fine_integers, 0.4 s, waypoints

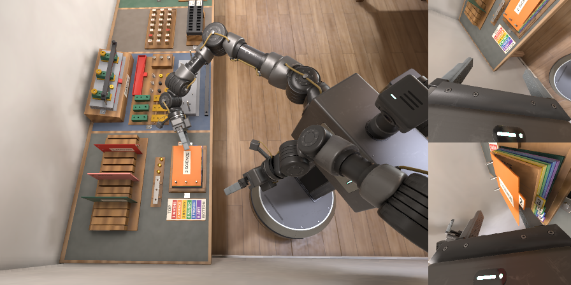R 494 -375 99, 18 93 -33, -18 -29 -94, 75. L 432 -96 285, 59 -19 -78, -79 1 -61, 110. Base. Camera 575 22 1063, -18 -34 -92, -85 53 -3
49353,-37485,9946,-18781,3018,-495,7520,43180,-9583,28508,-18315,19747,-8213,11000,0,0,0

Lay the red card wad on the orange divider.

46345,-42382,10419,-18714,3036,-482,3519,43158,-9591,28518,-18412,19667,-8163,11000,-4,1,6
